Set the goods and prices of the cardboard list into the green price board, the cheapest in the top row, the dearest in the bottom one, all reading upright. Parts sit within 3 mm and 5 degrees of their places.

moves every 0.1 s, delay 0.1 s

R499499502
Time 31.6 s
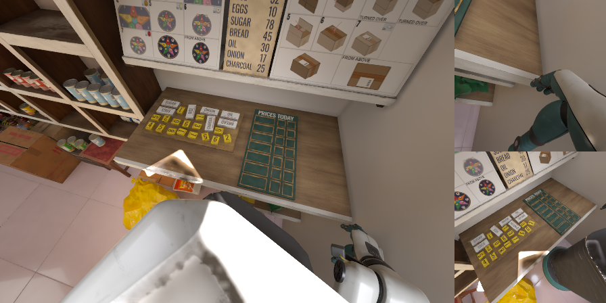C559 R594648250500600500561500579096t515488623i521606624m504606625r487607622l472604602e536619167 E538559

E492498
E472494
E442487
E409479
E379472
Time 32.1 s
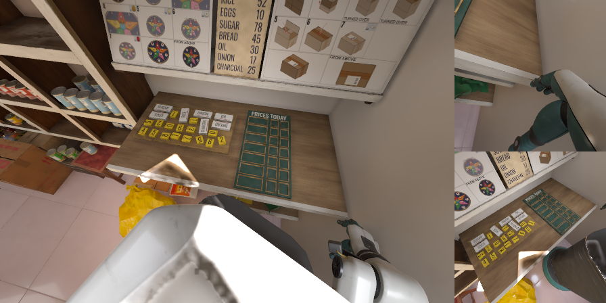C558 R592648258500600500554500584096t515488623i521606624m504606625r487607622l472604602e541619170 E533558

E356466
E342463
E336462
R499499501 E340463
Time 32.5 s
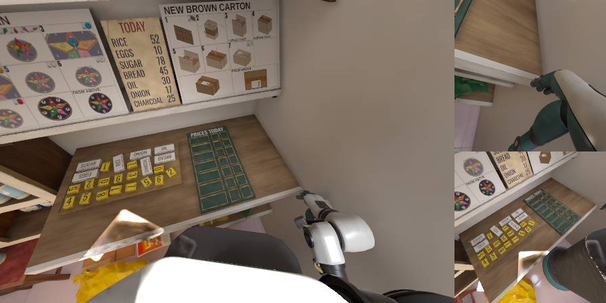C551 R566651300500600500503500600096t515488623i521606624m504606625r487607622l472604602e568621199 E502551

E356467
E380472
E411480
E446488
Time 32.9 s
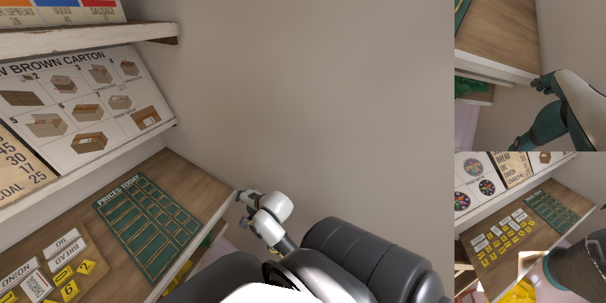C542 R513653324500600500444500583096t515488623i521606624m504606625r487607622l472604602e574624244 E466542

hold
hold
hold
hold
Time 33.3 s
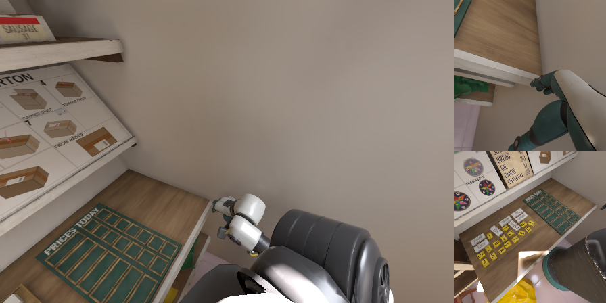C540 R495654325500600500430500571096t515488623i521606624m504606625r487607622l472604602e570625257 E455540

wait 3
Ri499500500m500493500r500499500
Ri497500500m500467494r500480501l501492504
Ri495500500m501445473r501448487l503463506
Rm502451457r502438457l507439486
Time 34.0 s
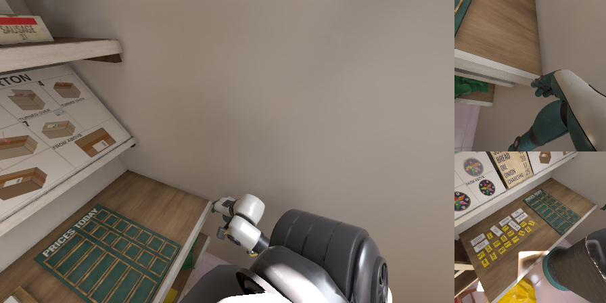C540 R495654325500600500430500571091t515488623i519606624m504582622r487592623l472598605e570625257 E455540

Ri497500500m502474462r502460448l506448460
Rr502488463l504475456
Rm501497492r501499488l500497472
Rm500500494r500500498l500500492
